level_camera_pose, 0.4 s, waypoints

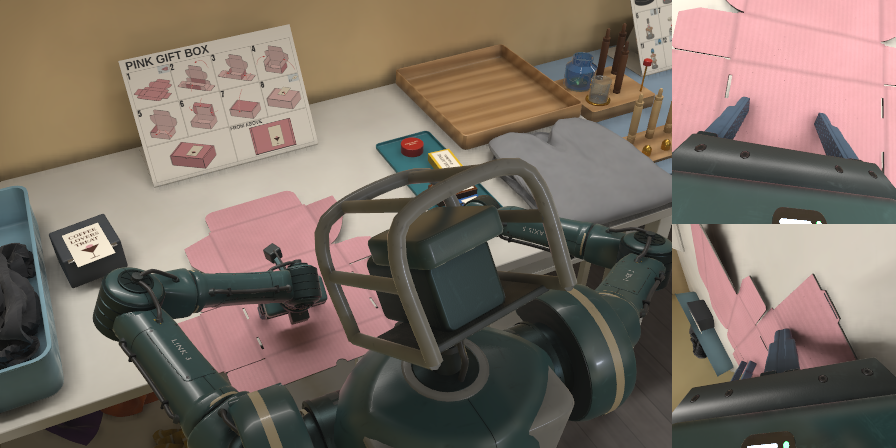R 82 1026 1134, -72 67 15, 68 73 1, 0. L -137 1025 1011, -20 80 57, 94 0 33, 90. Base. Camera 1823, -3 63 77, 100 4 0
R521757533428567515568573501000 L466756503480580557594500533090 B500500500

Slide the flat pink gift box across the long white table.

R521753535427567513568573498000 L467753500480581555594500535090
